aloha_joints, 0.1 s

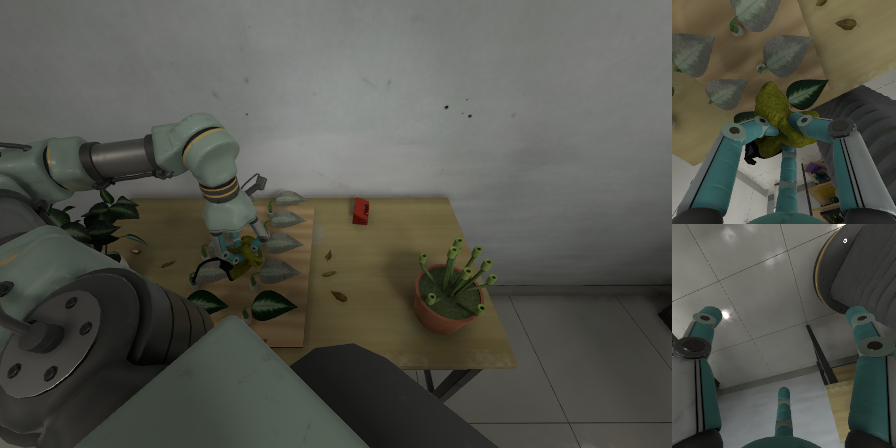R joints 80 98 -94 137 -128 95 111, 251 -430 201, 0 0 -100, 17 99 0, 142, tips 0 -82 147, 71 41 147, -71 41 147. L joints 105 101 -105 137 -127 111 -50, 240 435 242, -2 -3 -100, 64 -76 1, 10, tips 0 15 144, 4 -8 141, -15 0 143. Torso joints 398. Base. Head 40 46. Camera 83 53 703, 53 44 -72, 64 -77 0
[1.824, 1.763, -1.836, 2.385, -2.208, 1.943, -0.875, 0.07, 0.000, 0.015, 0.144, 0.004, -0.008, 0.141, -0.015, 0.000, 0.143, 1.396, 1.705, -1.642, 2.384, -2.232, 1.655, 1.932, 1.00, 0.000, -0.082, 0.147, 0.071, 0.041, 0.147, -0.071, 0.041, 0.147, 0.398, 0.000, 0.000, 0.000, 0.698, 0.806]

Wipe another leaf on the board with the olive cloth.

[1.775, 1.942, -1.748, 2.256, -2.264, 2.010, -1.223, 0.23, 0.000, -0.018, 0.121, -0.024, 0.014, 0.110, 0.025, 0.014, 0.108, 1.398, 1.704, -1.638, 2.385, -2.230, 1.662, 1.930, 1.00, 0.000, -0.082, 0.147, 0.071, 0.041, 0.147, -0.071, 0.041, 0.147, 0.396, 0.000, 0.000, 0.000, 0.698, 0.806]
